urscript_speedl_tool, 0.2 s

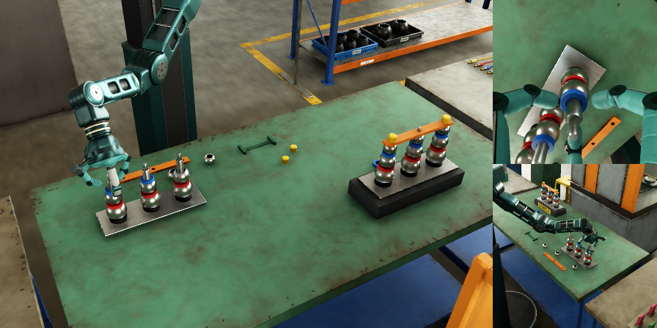R -351 863 1007, 1 100 -1, -49 1 87, 45, tips 0 -31 137, 27 15 137, -27 15 136. Base. Camera 1806, 0 62 79, 100 0 0

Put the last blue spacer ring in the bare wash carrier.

speedl(in_tool([-0.009, -0.011, -0.180, 0.00, 0.00, 0.00]), a=5)
rq_move(146)
set_thumb([0.000, -0.044, 0.052])
set_index([0.036, 0.020, 0.053])
set_middle([-0.035, 0.022, 0.053])
set_base([0.000, 0.000, 0.00])
